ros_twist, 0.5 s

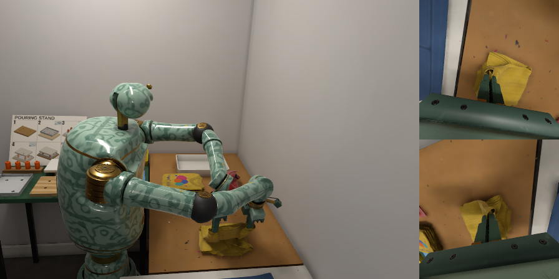R 581 -41 120, -6 27 -96, 23 -93 -28, 3. L 444 -75 118, -3 4 -100, -20 98 5, 4. Base. Camera 354 -1166 878, 4 94 -34, 100 -2 7

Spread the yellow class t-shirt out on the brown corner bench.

right_twist: {linear: {x: -0.017, y: 0.067, z: 0.074}, angular: {x: -0.03, y: 0.01, z: 0.00}}
right_gripper: {position: 0.000}
left_twist: {linear: {x: -0.014, y: 0.067, z: 0.074}, angular: {x: -0.04, y: -0.01, z: 0.00}}
left_gripper: {position: 0.000}
cmd_vel: {linear: {x: 0.000, y: 0.000}, angular: {z: 0.000}}
